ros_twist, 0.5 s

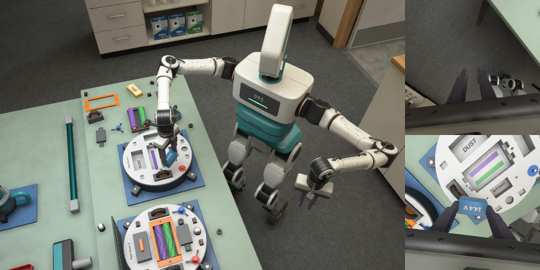R 539 -201 191, 0 0 -100, -99 -15 0, 69. L 384 398 207, 0 0 -100, 32 -95 0, 25. Base. Camera 1153 503 1440, -49 -41 -77, -63 78 -1

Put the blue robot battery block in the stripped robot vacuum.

right_twist: {linear: {x: 0.000, y: 0.000, z: 0.000}, angular: {x: 0.00, y: 0.00, z: 0.00}}
right_gripper: {position: 0.059}
left_twist: {linear: {x: 0.000, y: 0.000, z: 0.000}, angular: {x: 0.00, y: 0.00, z: 0.00}}
left_gripper: {position: 0.025}
cmd_vel: {linear: {x: 0.173, y: -0.018}, angular: {z: -0.377}}
